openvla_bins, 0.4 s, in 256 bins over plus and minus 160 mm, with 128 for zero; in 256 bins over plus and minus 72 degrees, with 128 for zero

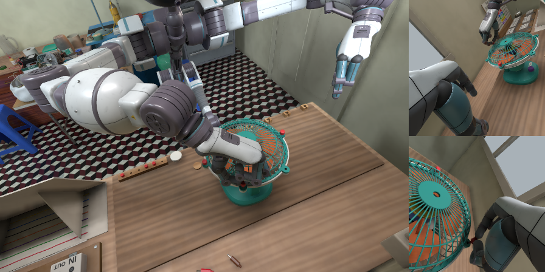R 93 116 478, 19 84 50, 97 -7 -25, 0, tips 24 44 134, 27 69 136, 8 55 79. L 391 -147 600, 6 78 63, 43 -58 69, 38, tips 22 -18 153, 22 -98 155, 9 -54 92. Base. Camera 1454, -13 -67 -73

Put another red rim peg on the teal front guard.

129 134 136 128 127 128 0 128 128 128 128 128 128 128 128 128 128 128 128 128 128 128 82 128 128 128 128 128 128 128 128 128 128 128 128
